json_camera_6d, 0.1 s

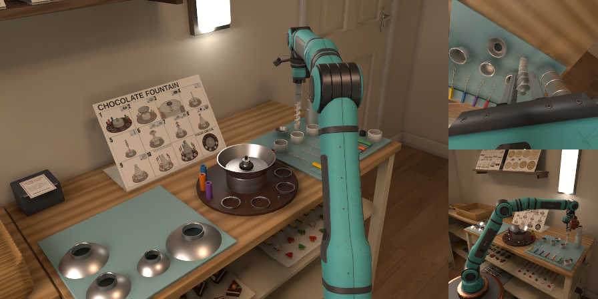R 289 -209 1590, 5 88 47, 13 -47 87, 24. Camera 729, -5 -88 -47
{"arm": {"position": [0.289, -0.209, 1.590], "rotation": [-0.991, -0.013, 0.137, 0.127, -0.471, 0.873], "gripper": 0.024}}

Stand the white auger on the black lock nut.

{"arm": {"position": [0.289, -0.209, 1.590], "rotation": [-0.991, -0.013, 0.137, 0.127, -0.472, 0.873], "gripper": 0.008}}
